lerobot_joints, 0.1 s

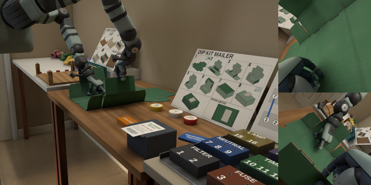R joints 121 30 7 97 -19 -33 -98, 471 -198 928, 1 5 -100, 6 100 5, 0, tips 14 26 90, 17 38 90, 6 38 53, -9 36 47. L joints 94 16 35 100 0 18 -73, 445 24 801, 0 0 -100, -56 83 0, 30, tips 13 -10 91, 13 -68 91, 5 -37 62, -9 -34 55. Torso joints 789. Base. Camera -124 -1331 1198, 51 83 -25, 85 -52 0
{"right_j1.pos": 121.3, "right_j2.pos": 30.5, "right_j3.pos": 7.5, "right_j4.pos": 96.8, "right_j5.pos": -19.3, "right_j6.pos": -33.2, "right_j7.pos": -98.4, "right_grip.pos": 0, "right_thumb_x.pos": 14.0, "right_thumb_y.pos": 26.1, "right_thumb_z.pos": 90.4, "right_index_x.pos": 16.8, "right_index_y.pos": 38.3, "right_index_z.pos": 89.7, "right_middle_x.pos": 5.8, "right_middle_y.pos": 37.9, "right_middle_z.pos": 52.8, "right_ring_x.pos": -8.7, "right_ring_y.pos": 36.3, "right_ring_z.pos": 47.0, "left_j1.pos": 93.9, "left_j2.pos": 16.4, "left_j3.pos": 34.8, "left_j4.pos": 100.3, "left_j5.pos": 0.4, "left_j6.pos": 18.0, "left_j7.pos": -73.4, "left_grip.pos": 37, "left_thumb_x.pos": 12.6, "left_thumb_y.pos": -9.8, "left_thumb_z.pos": 90.7, "left_index_x.pos": 12.9, "left_index_y.pos": -68.0, "left_index_z.pos": 91.4, "left_middle_x.pos": 5.5, "left_middle_y.pos": -36.5, "left_middle_z.pos": 62.5, "left_ring_x.pos": -8.5, "left_ring_y.pos": -33.8, "left_ring_z.pos": 55.5, "t1.pos": 789.0, "forward.pos": 0.0, "left.pos": 0.0, "turn_left.pos": 0.0}

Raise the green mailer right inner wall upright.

{"right_j1.pos": 120.9, "right_j2.pos": 30.4, "right_j3.pos": 7.6, "right_j4.pos": 96.5, "right_j5.pos": -19.5, "right_j6.pos": -33.1, "right_j7.pos": -98.3, "right_grip.pos": 1, "right_thumb_x.pos": 14.1, "right_thumb_y.pos": 25.2, "right_thumb_z.pos": 90.3, "right_index_x.pos": 16.8, "right_index_y.pos": 39.3, "right_index_z.pos": 89.7, "right_middle_x.pos": 5.8, "right_middle_y.pos": 38.0, "right_middle_z.pos": 52.8, "right_ring_x.pos": -8.6, "right_ring_y.pos": 36.3, "right_ring_z.pos": 46.9, "left_j1.pos": 92.9, "left_j2.pos": 16.3, "left_j3.pos": 34.4, "left_j4.pos": 99.5, "left_j5.pos": 0.0, "left_j6.pos": 17.7, "left_j7.pos": -74.0, "left_grip.pos": 40, "left_thumb_x.pos": 13.5, "left_thumb_y.pos": -8.0, "left_thumb_z.pos": 90.8, "left_index_x.pos": 11.7, "left_index_y.pos": -70.1, "left_index_z.pos": 93.2, "left_middle_x.pos": 5.5, "left_middle_y.pos": -36.5, "left_middle_z.pos": 62.6, "left_ring_x.pos": -8.6, "left_ring_y.pos": -33.9, "left_ring_z.pos": 55.4, "t1.pos": 788.3, "forward.pos": 0.0, "left.pos": 0.0, "turn_left.pos": 0.0}
